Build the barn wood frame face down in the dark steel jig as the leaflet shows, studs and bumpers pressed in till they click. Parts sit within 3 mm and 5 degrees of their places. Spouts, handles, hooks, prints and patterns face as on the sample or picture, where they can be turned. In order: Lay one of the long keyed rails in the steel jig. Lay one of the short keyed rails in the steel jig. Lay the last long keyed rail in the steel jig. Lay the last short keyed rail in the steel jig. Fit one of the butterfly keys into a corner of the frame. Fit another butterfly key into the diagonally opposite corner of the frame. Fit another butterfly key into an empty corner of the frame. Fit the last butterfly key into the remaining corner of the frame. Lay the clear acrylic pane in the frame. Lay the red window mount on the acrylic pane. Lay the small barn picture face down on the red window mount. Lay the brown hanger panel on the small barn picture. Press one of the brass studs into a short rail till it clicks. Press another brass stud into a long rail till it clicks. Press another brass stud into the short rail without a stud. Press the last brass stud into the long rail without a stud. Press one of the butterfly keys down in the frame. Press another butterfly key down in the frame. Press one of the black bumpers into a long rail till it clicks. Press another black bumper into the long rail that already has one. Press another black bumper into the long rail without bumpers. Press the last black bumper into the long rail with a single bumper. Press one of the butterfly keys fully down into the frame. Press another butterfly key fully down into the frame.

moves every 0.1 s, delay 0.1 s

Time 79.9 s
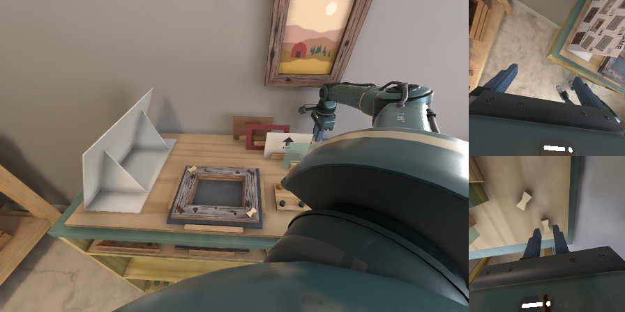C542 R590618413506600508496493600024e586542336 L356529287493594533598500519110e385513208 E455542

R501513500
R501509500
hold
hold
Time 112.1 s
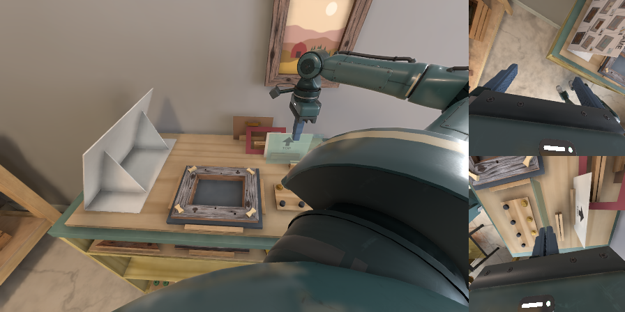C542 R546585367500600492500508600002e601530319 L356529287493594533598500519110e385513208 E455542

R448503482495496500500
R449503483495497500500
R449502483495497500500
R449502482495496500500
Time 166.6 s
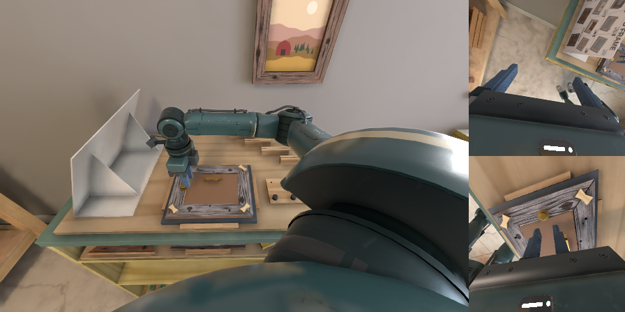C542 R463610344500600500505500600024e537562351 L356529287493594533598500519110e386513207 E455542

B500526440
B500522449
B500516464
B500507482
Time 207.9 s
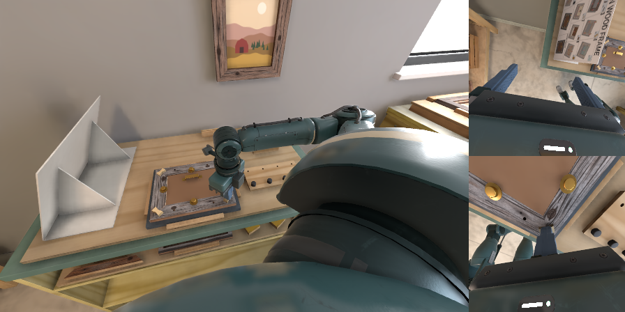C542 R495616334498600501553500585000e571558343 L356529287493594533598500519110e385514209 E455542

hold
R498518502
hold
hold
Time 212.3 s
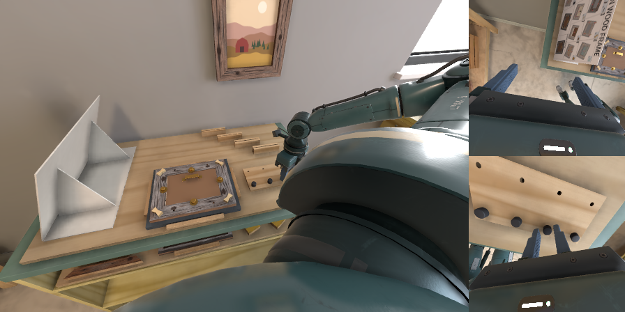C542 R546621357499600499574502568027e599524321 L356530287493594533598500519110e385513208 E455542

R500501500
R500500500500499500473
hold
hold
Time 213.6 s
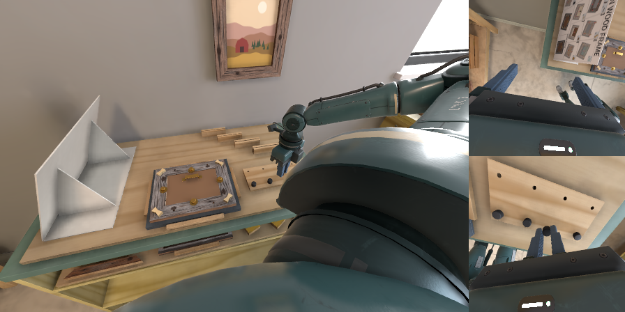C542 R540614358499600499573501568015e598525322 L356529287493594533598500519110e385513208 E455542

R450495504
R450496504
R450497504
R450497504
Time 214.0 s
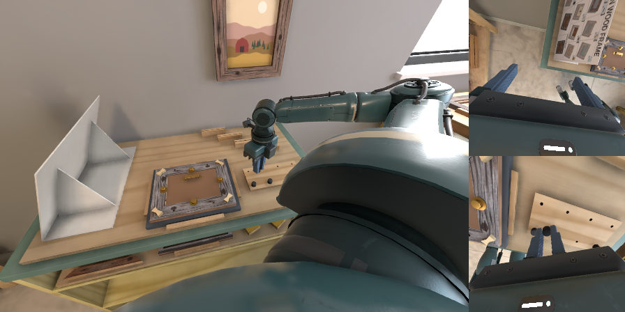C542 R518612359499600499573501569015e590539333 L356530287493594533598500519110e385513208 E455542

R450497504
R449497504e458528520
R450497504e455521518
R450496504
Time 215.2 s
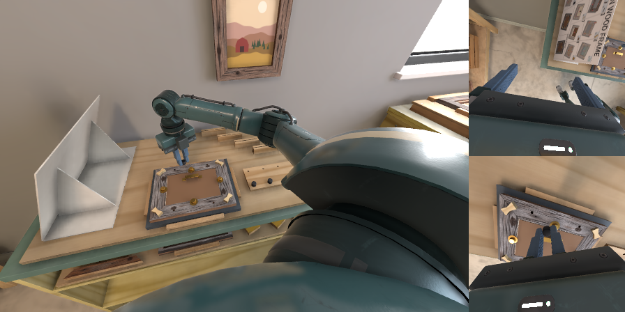C542 R452607364500600498572501569015e528562348 L356529287493594533598500519110e385513208 E455542

R480506502
R493508501
R499506501
R500503500
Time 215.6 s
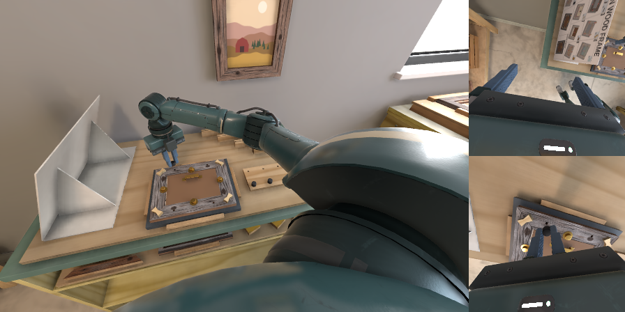C542 R445610364499600499572501569015e518563346 L356529287493594533598500519110e385513208 E455542

hold
hold
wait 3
R500503500
R500507501
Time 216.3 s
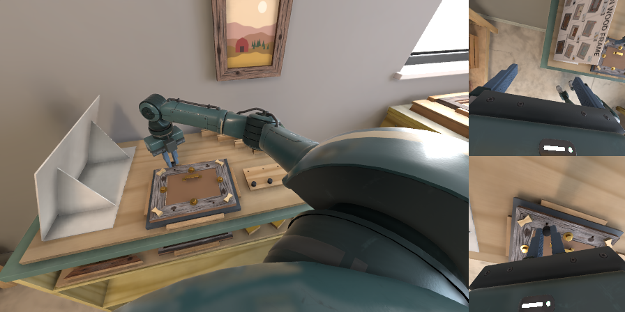C542 R445610364499600499572501569015e518563346 L356529287493594533598500519110e385513208 E455542

R500510501
R500510500
R499509500
R499507500
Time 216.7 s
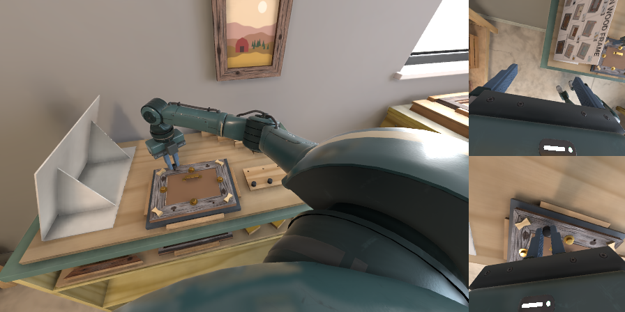C542 R445614365499600499572501569015e518564346 L356529287493594533598500519110e385513208 E455542

R500505500
R500504500
hold
hold
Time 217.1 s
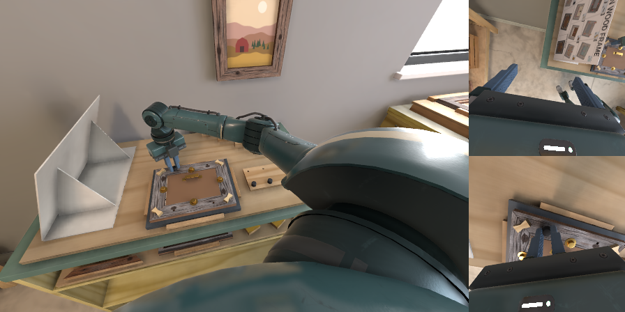C542 R444616365499600499572501569015e518565345 L356529287493594533598500519110e385513208 E455542

R500502500500500500510
R500502500500500500508
R500501500
hold
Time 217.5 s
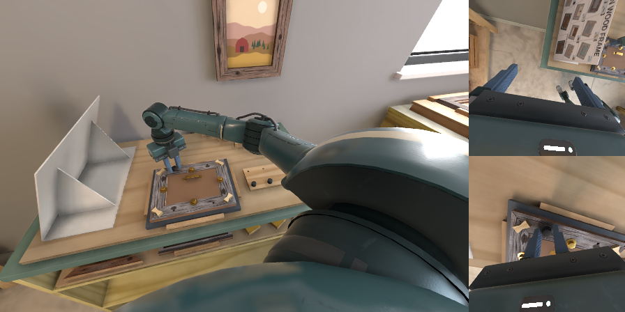C542 R444617365499600499572501569024e518565345 L356529287493594533598500519110e385513208 E455542

R500498500
R500495500
R500493500e500495502
R500492500e501492503
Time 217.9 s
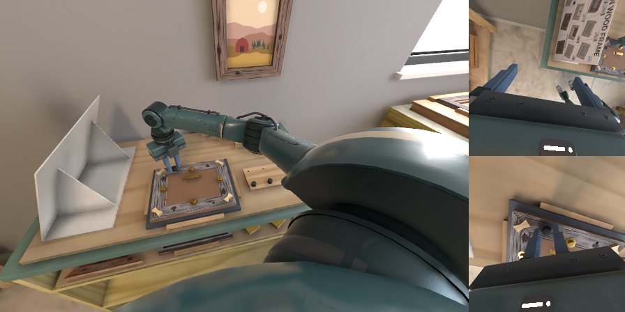C542 R444615364499600499572501569023e518565345 L356529287493594533598500519110e385513208 E455542

R500494500e501497501
Re500500500
hold
R500500501500500500476
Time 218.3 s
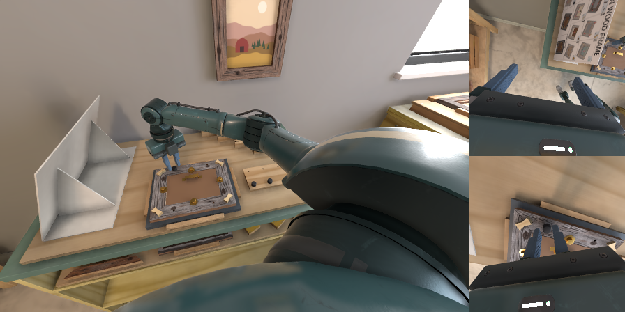C542 R444613364499600499572501569023e518564346 L356529287493594533598500519110e385513208 E455542

hold
R500500500
hold
hold
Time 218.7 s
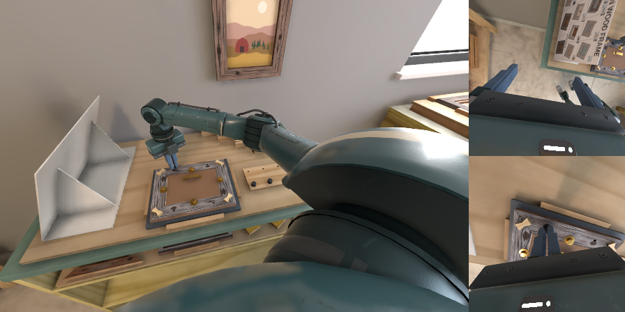C542 R444613365499600499572501569001e518564346 L356529287493594533598500519110e385513208 E455542

hold
hold
R500502500
R500505500
R501509500
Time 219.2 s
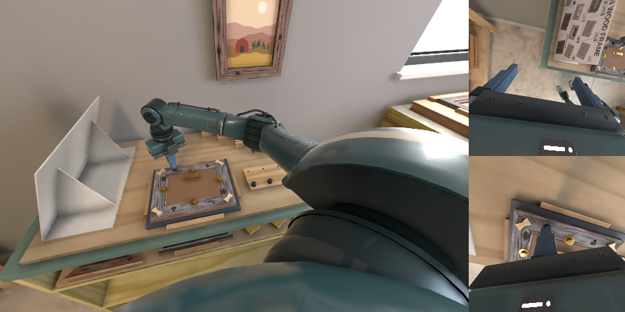C542 R444614365499600499572501569000e518564346 L356529287493594533598500519110e385513208 E455542

R502511500
R503516499
R504521499
R504523499
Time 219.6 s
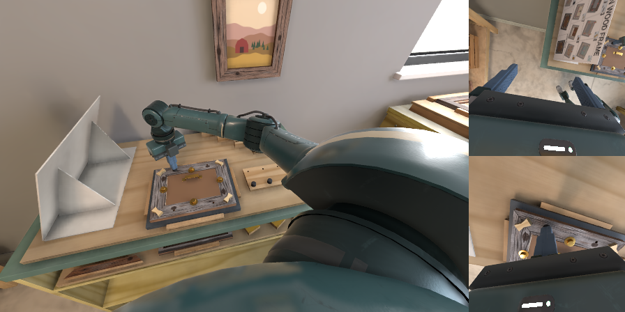C542 R444615365498600500572502569000e518565346 L356529287493594533598500519110e385513209 E455542

R505526499
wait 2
R505528499
R505529499
hold
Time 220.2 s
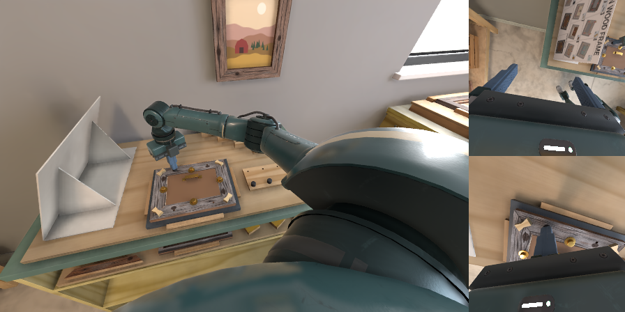C542 R444615366497600500572502569000e519565347 L356529287493594533598500519110e384514209 E455542

hold
R504525500
R503519500
R502509500
R501499500
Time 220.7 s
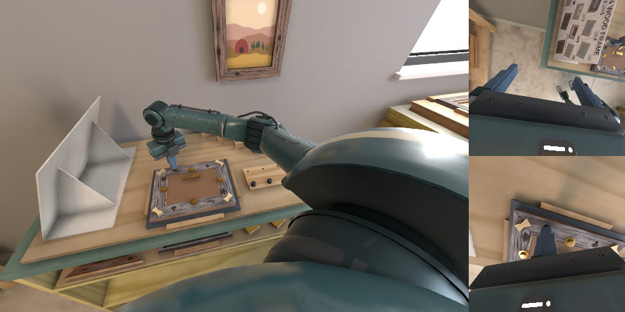C542 R444615365497600500572502569000e518565347 L356529287493594533598500519110e385514209 E455542

R500493500
R500489500
R500492499
hold
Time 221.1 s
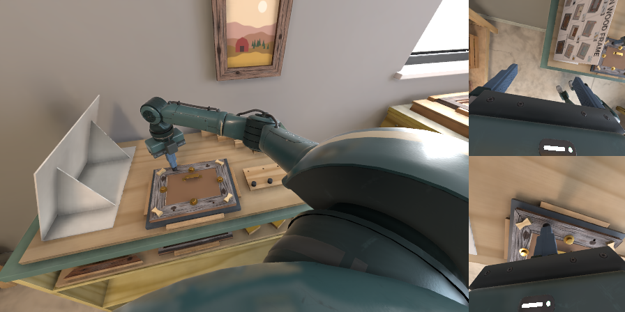C542 R444612365499600499572501569000e518563346 L356529287493594533598500519110e385513208 E455542

hold
R500496500
R501490500500501500527
R510485500
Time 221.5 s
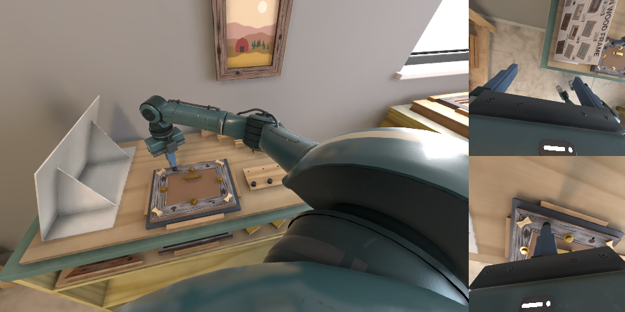C542 R445611364499600499572501569000e518563346 L356529287493594533598500519110e385513208 E455542

R523485499500500500500
R537491499e538496508
R546498498
R550503498
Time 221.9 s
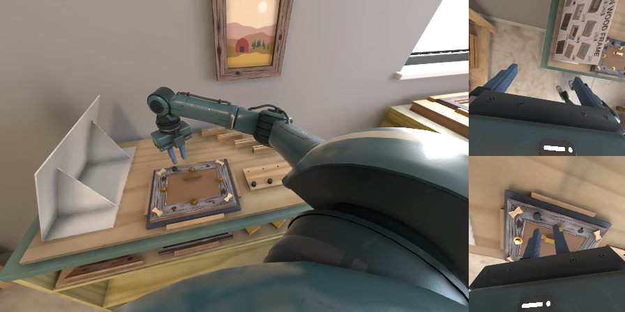C542 R454605364499600499573501569027e528561349 L356530287493594533598500519110e385513208 E455542

R551504498
R551504498
R550504498
R550505498
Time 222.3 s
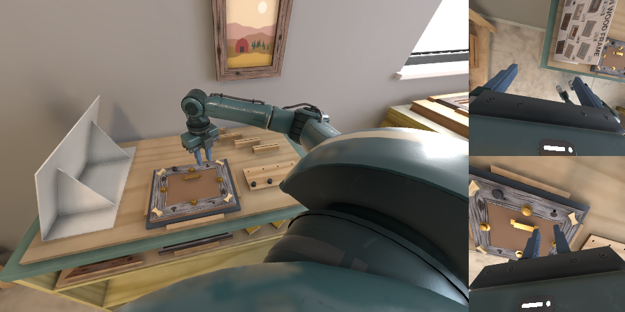C542 R476607364499600499573501569027e551560348 L356530287493594533598500519110e385513208 E455542

R551504498
R551504498
R550504498
R551504498
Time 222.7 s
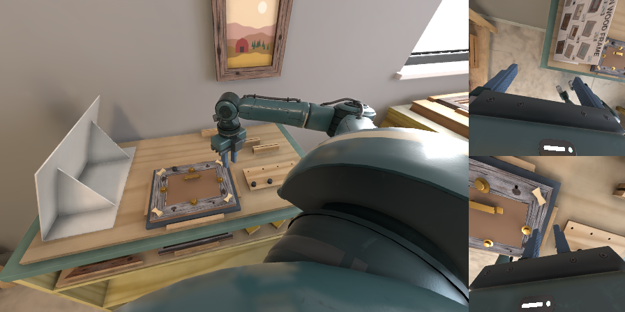C542 R498609363499600499573502568027e572554343 L356530287493594533598500519110e385513208 E455542

R550504498
R550504498
R550504498
R551504498
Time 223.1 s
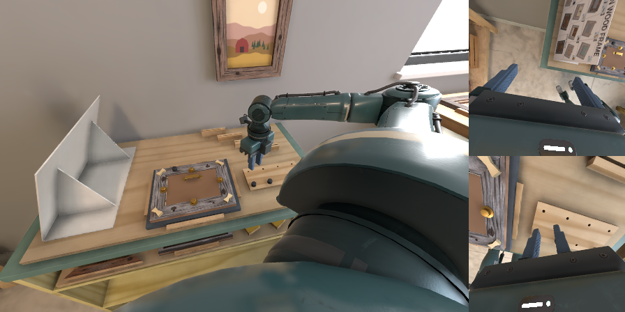C542 R520611362498600499573502568027e589540333 L356530287493594533598500519110e385513208 E455542

R551504498e520468473
R550504498
R548504499
R544503499
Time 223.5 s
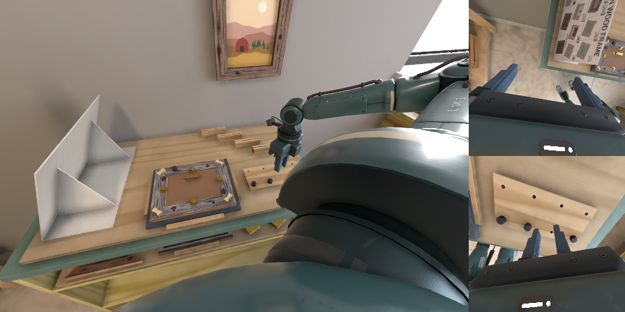C542 R543612361498600499573502568027e599524321 L356529287493594533598500519110e385513208 E455542

R537503499
R525502499
R515501499
R508500499
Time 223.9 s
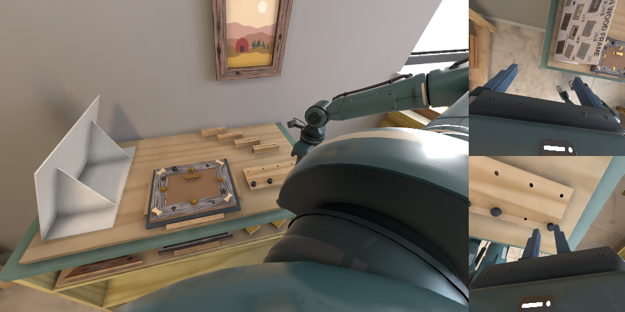C542 R559614361498600499573502568027e601517314 L356529287493594533598500519110e385513208 E455542

R502500500
hold
hold
hold
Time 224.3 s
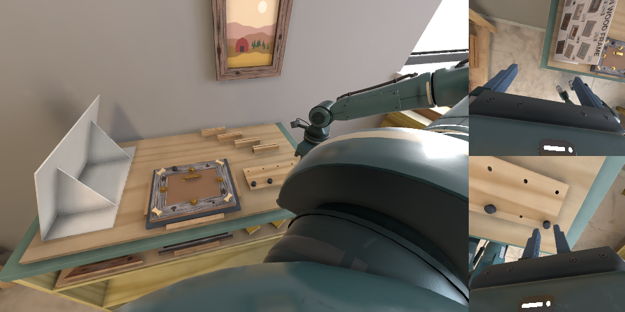C542 R561614361498600500573502568027e602516313 L356529287493594533598500519110e385513208 E455542

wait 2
R500504500
R500509500
R500513500
R500515500
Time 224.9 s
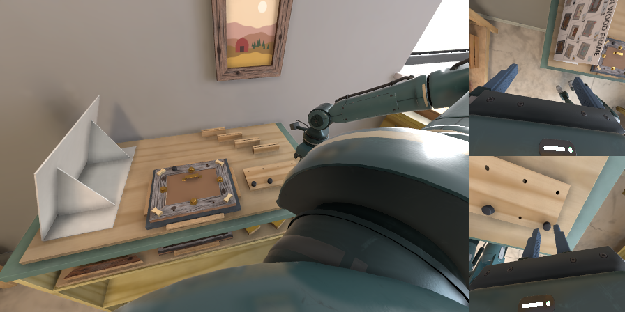C542 R560616361498600499573502568027e601517314 L356529287493594533598500519110e385513208 E455542

R500513500
R500509500
R500505500
R500502500
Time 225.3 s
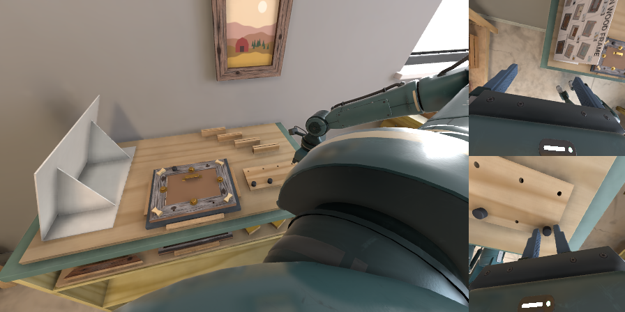C542 R560621361498600499573502568027e600519317 L356529287493594533598500519110e385513208 E455542

hold
R500500500500500500473
hold
hold
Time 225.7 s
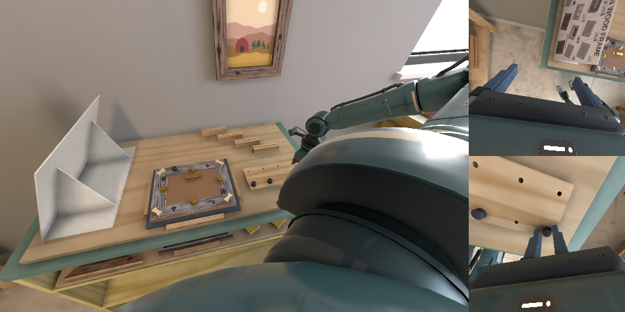C542 R560622361498600499573501568018e600519317 L356529287493594533598500519110e385513208 E455542

hold
hold
hold
R500494500
R498488500
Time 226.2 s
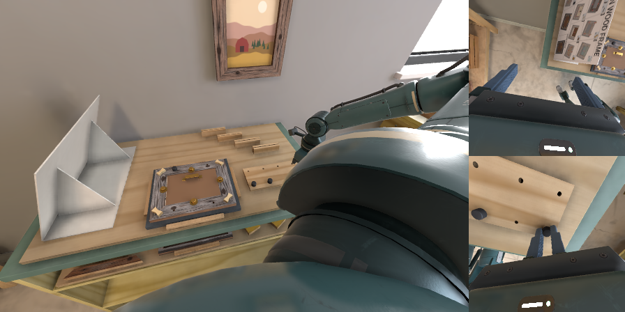C542 R560621361498600499573502568016e600519317 L356529287493594533598500519110e385513208 E455542

R487483501
R474482504
R460486506
R451491507
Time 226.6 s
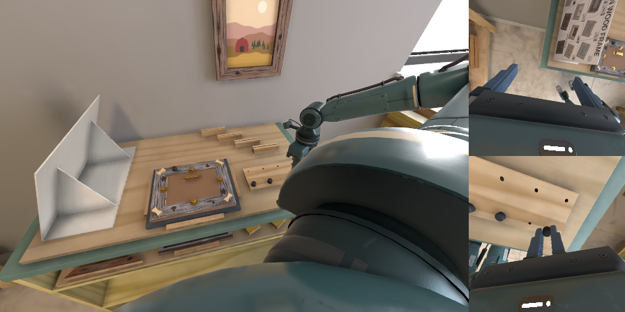C542 R553614362499600500573501568016e600519317 L356529287493594533598500519110e385513208 E455542

R447495507
R446496507
R446496507
R446496507
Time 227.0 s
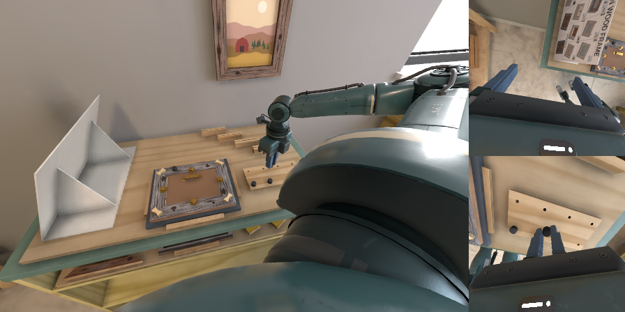C542 R529611365499600499573502568016e594532328 L356529287493594533598500519110e385513208 E455542

R446497507
R446496507e461533525
R447496507e457529522
R446496507e452526520
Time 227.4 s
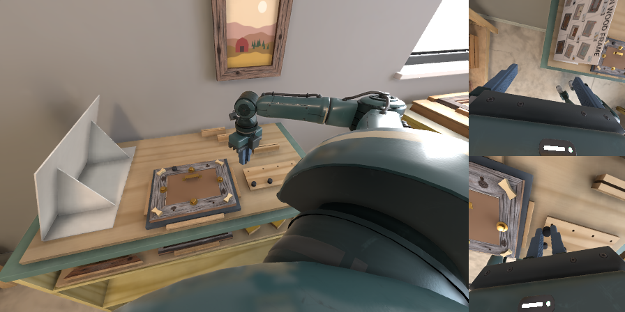C542 R506609368499600499573502568016e580549340 L356529287493594533598500519110e385513208 E455542

R447497507e451523516
R447497507e449516514
R451499506
R459501505
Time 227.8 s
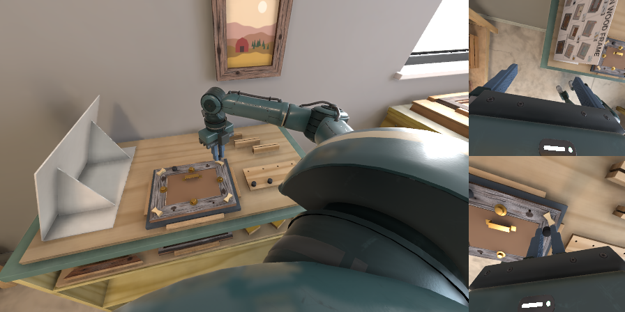C542 R483608370499600499573502569016e558559347 L356529287493594533598500519110e385513208 E455542

R475506503
R491509501
R498507500
hold
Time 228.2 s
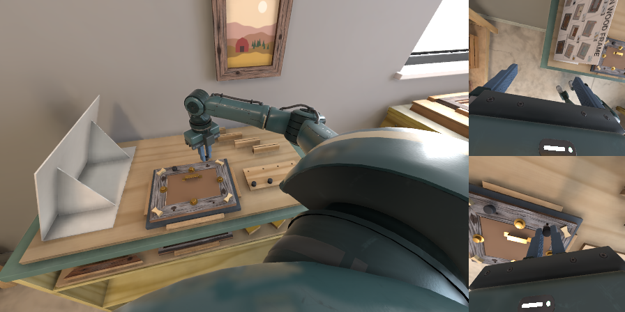C542 R473610371499600499573501569016e546562349 L356529287493594533598500519110e385513208 E455542

hold
hold
R501500500
hold
hold
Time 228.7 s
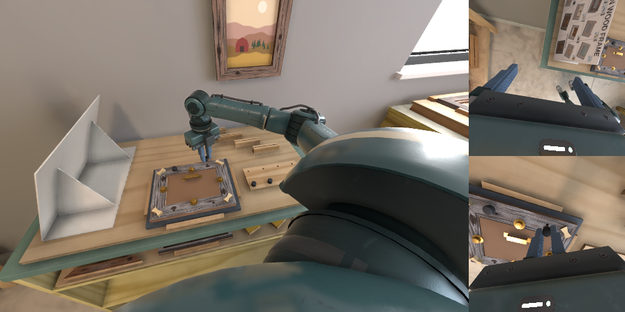C542 R473610372499600499573502569016e546562349 L356529287493594533598500519110e385513208 E455542

hold
R500503500
R500507500
R501510501
R501511501
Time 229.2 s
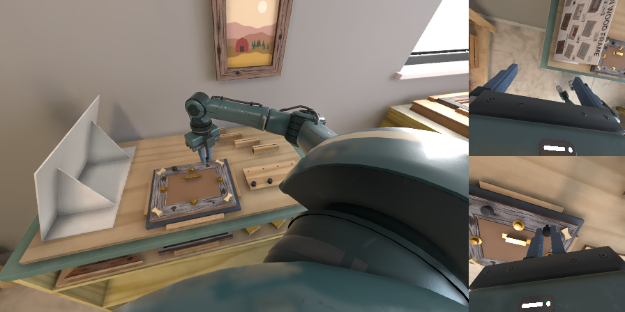C542 R473612372499600499573502569016e546562349 L356529287493594533598500519110e385513208 E455542

R500509500
R500507500
R500505500
R500505500
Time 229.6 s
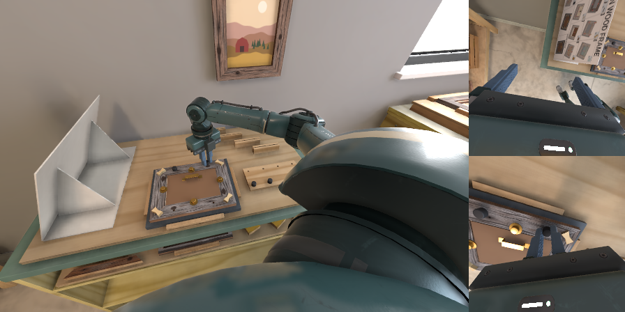C542 R474616372499600499573502569016e546564348 L356529287493594533598500519110e385513208 E455542

hold
hold
hold
R500502500500500500510
R500502500500500500508
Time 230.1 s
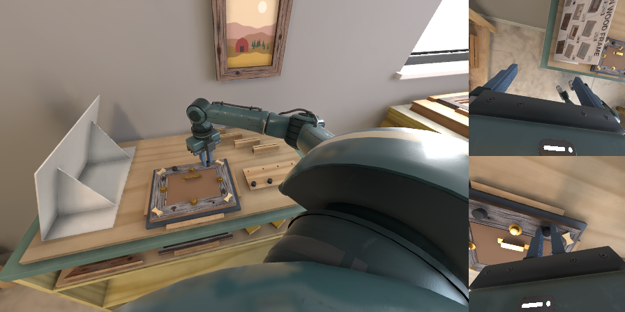C542 R474616372499600499573502569016e546564348 L356529287493594533598500519110e385513208 E455542

hold
hold
R500498499
R500495500
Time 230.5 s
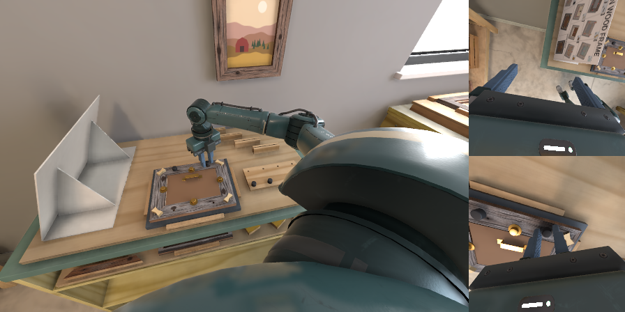C542 R474617372499600499573501569024e546564348 L356529287493594533598500519110e385513208 E455542

R500492500
R500492500
R500494500
hold
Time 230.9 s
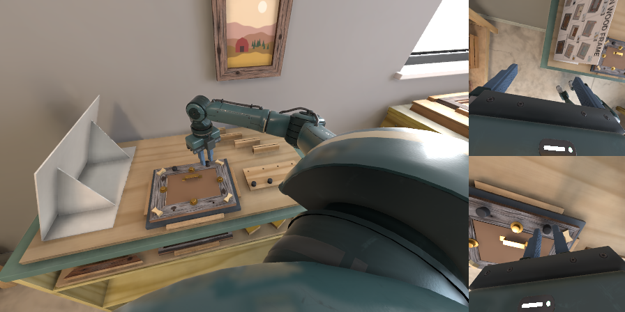C542 R474614372499600499573502569024e546563348 L356529287493594533598500519110e385513208 E455542

hold
R500500500500500500476
hold
hold
hold
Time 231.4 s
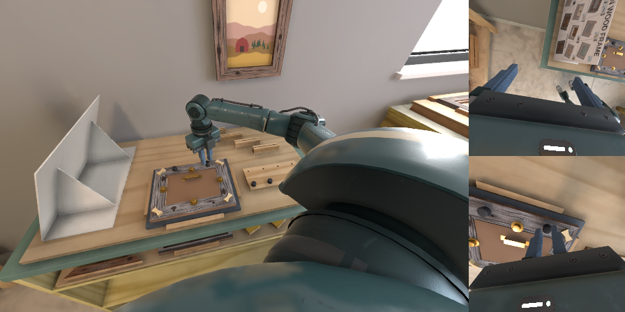C542 R474614372499600499573502569014e546563348 L356529287493594533598500519110e385513208 E455542

hold
hold
hold
R500504500
R501508500
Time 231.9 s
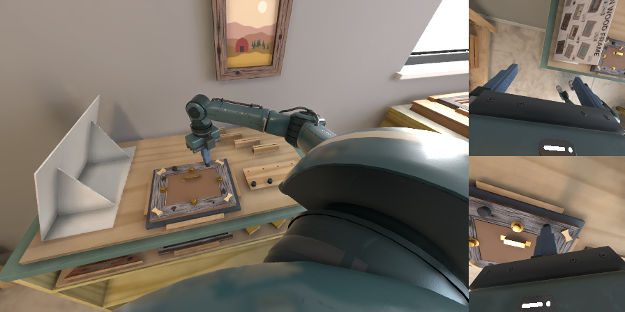C542 R474614372499600499573502569000e546563348 L356529287493594533598500519110e385513208 E455542

R502511499
R503517499
R503522499
R504524499
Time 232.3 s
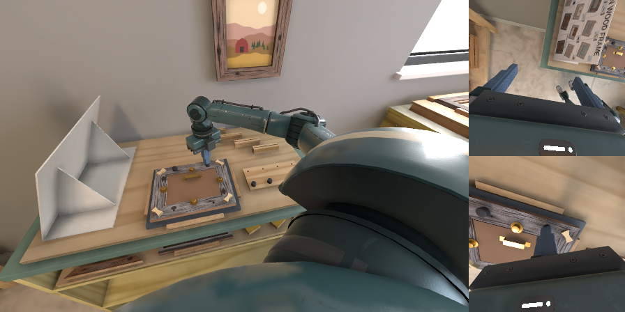C542 R473615372497600500573502568000e547564349 L356529287493594533598500519110e385513209 E455542

R504525499
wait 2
R504526499
R504527499
R504528499
hold
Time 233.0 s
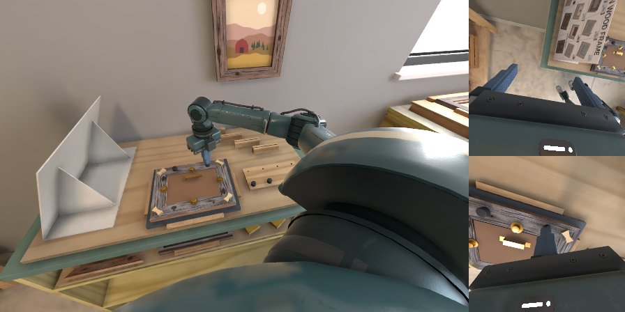C542 R473615373497600501573502568000e547564349 L356529287493594533598500519110e385514209 E455542

R499503503499500500510 L499502505
R499503503499500500505
hold
hold
